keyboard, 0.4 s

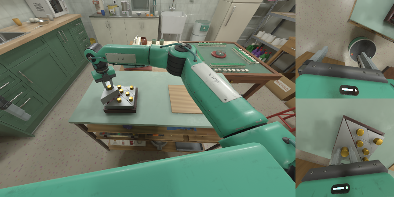R -234 417 446, 0 100 0, 86 0 52, 25. L -486 304 165, 0 100 0, 99 0 15, 110. Base. Camera 553, 0 76 65, 100 0 0

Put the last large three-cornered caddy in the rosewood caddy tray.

R> f6 x25
